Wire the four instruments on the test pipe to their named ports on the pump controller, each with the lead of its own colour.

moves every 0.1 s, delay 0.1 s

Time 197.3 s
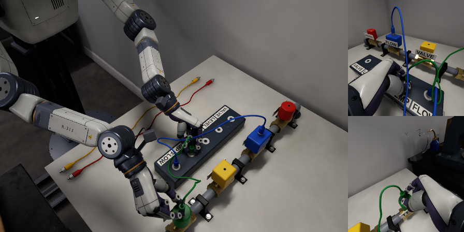C550 R502662314575566494492500400001t517537623i517561625m507545563r490543556l478542551e394628377 L513684371503579439400502499001t517463623i516440625m507455563r490457556l478458551e470642480

R500499500t502528487i504470486 L501498500t503471487i505529486
R499499500i505471486 Lt503472488
Rt504528488i505472487 L500498501t502475490i504526489
Rt503524490i504475489 Lt502483494i503518494m500500499
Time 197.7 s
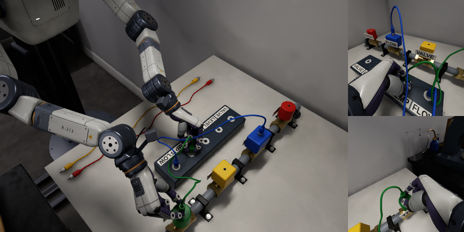C550 R502662314574567494491501400001t516537624i517561625m507545563r490543556l478542551e393628376 L514683371502580441400501499002t515464624i516440625m507455563r490457556l478458550e470642481

Rt503526488i504474488 Lt501486495i502515495
Rt503523490i504476490 L500499500t502482494i502518493
Rt504526489i505474489 Lt502479493i503521492m500500501
Rt503524490i501476489 Lt503476491i504523490
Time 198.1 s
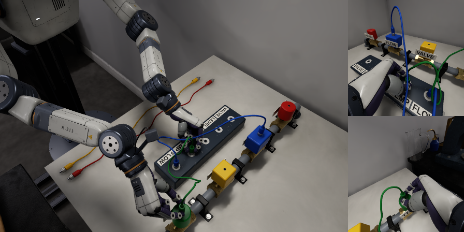C550 R502662314574568495491501400001t516537624i519561626m507545563r490543556l478542551e393628376 L514683371502580441400501498003t515465624i516440625m507455562r490457556l478458550e470642481

Rt503525489i498474488 Lt503474489i504526489
Rt504523491i500476490 Lt504472487i505528487
Rt504525489i499474488 Lt503472488i505527488
Rt505527488i498473487 Lt503473489
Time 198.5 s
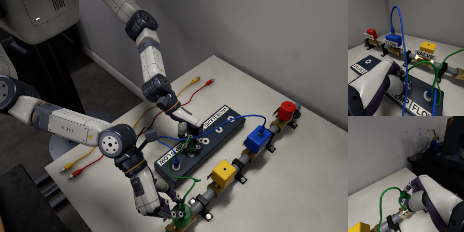C550 R502662314573568495491502400001t516537624i523560626m507545563r490543556l478542551e393628376 L514683371502580441400501499002t515464624i516440625m507455563r490457556l478458550e470642481

Ri495474487 Lt504472488i506528487
Rt509527488i500473487 Li505528487
Ri503474488
Lt503475490i504524490
